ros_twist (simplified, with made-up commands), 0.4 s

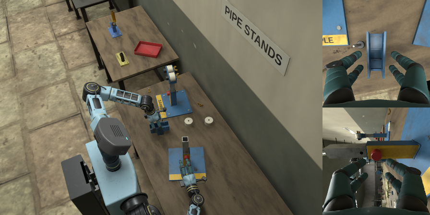R 397 51 883, 18 98 -1, 0 -1 -100, 41, tips 18 -29 131, 19 28 131, -19 29 131, -19 -28 131. L 382 388 856, 20 -5 -98, -26 -97 0, 62, tips 18 39 131, 19 -39 131, -19 -39 131, -19 39 131. Base. Camera 66 -695 2375, 20 61 -77, 91 -40 -8

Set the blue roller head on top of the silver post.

right_twist: {linear: {x: 0.000, y: 0.000, z: 0.000}, angular: {x: 0.00, y: 0.00, z: 0.00}}
right_gripper: {position: 0.041}
right_thumb: {thumb_x: 0.000, thumb_y: 0.000, thumb_z: 0.000}
right_index: {index_x: 0.000, index_y: 0.000, index_z: 0.000}
right_middle: {middle_x: 0.000, middle_y: 0.000, middle_z: 0.000}
right_ring: {ring_x: 0.000, ring_y: 0.000, ring_z: 0.000}
left_twist: {linear: {x: 0.012, y: -0.001, z: -0.053}, angular: {x: 0.00, y: 0.00, z: 0.00}}
left_gripper: {position: 0.062}
left_thumb: {thumb_x: 0.000, thumb_y: 0.000, thumb_z: 0.000}
left_index: {index_x: 0.000, index_y: 0.000, index_z: 0.000}
left_middle: {middle_x: 0.000, middle_y: 0.000, middle_z: 0.000}
left_ring: {ring_x: 0.000, ring_y: 0.000, ring_z: 0.000}
cmd_vel: {linear: {x: 0.000, y: 0.000}, angular: {z: 0.000}}
